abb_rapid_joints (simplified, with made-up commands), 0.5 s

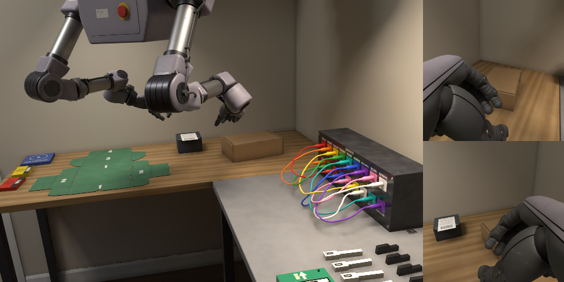R joints -43 5 135 52 -46 -11, 258 -130 253, 11 66 -74, 97 8 21, 22, tips 15 28 124, 22 65 125, 5 65 125, -11 40 66, -27 37 59. L joints -43 5 135 52 -46 -11, 258 131 253, 11 -66 -75, -97 8 -21, 22, tips 15 -28 124, 22 -65 125, 5 -66 125, -11 -40 66, -27 -38 59. Torso joints 685. Base. Camera -904 -868 596, 79 53 -29, 54 -84 -6
T_ROB_R: MoveAbsJ [-43.4,5.3,134.6,51.7,-45.8,-11.2], v10, fine, tool0;
T_ROB_R: g_MoveTo 22.4;
T_ROB_R: Set_thumb [15.3,28.0,124.3];
T_ROB_R: Set_index [22.1,65.4,125.2];
T_ROB_R: Set_middle [5.0,65.4,125.3];
T_ROB_R: Set_ring [-11.3,40.0,66.3];
T_ROB_R: Set_little [-27.0,37.5,59.5];
T_ROB_L: MoveAbsJ [-43.4,5.3,134.6,51.6,-45.7,-11.3], v10, fine, tool0;
T_ROB_L: g_MoveTo 22.2;
T_ROB_L: Set_thumb [14.6,-28.4,124.0];
T_ROB_L: Set_index [22.1,-65.3,125.1];
T_ROB_L: Set_middle [5.0,-65.8,125.4];
T_ROB_L: Set_ring [-11.3,-40.0,66.0];
T_ROB_L: Set_little [-27.1,-37.8,59.1];
Set_torso [685.3];
Set_base [0.0,0.0,0.0];

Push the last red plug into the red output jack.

Stop;
